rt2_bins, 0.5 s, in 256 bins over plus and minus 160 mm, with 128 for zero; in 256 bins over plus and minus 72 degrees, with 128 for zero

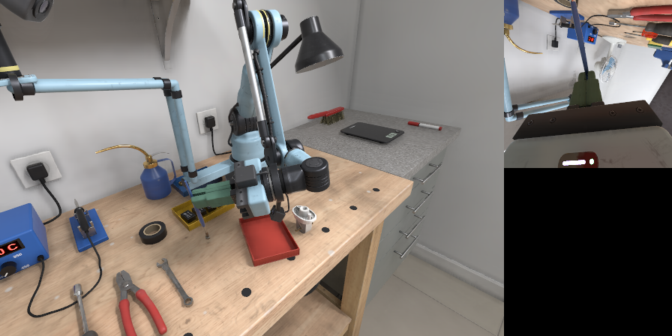R 173 -254 156, -63 -76 -17, 75 -54 -39, 4. Camera 543 -415 416, -70 54 -46, 64 77 -7

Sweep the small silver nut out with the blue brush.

0 131 126 134 129 129 129 254
